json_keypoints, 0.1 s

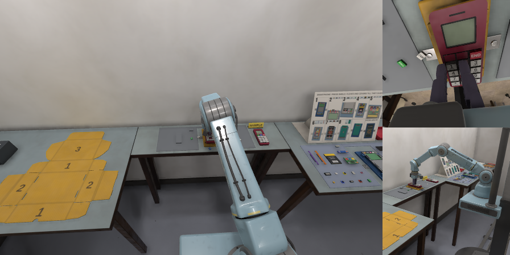R 708 59 850, 0 0 -100, 0 -100 0, 18. Camera 23 181 1535, 73 -4 -68, -5 -100 0
{"arm": {"points": [707.9, 58.9, 969.9, 708.0, 78.2, 849.9, 708.0, 40.2, 849.8]}}

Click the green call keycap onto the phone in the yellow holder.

{"arm": {"points": [708.1, 62.9, 982.9, 709.5, 82.1, 862.9, 706.9, 44.2, 862.8]}}
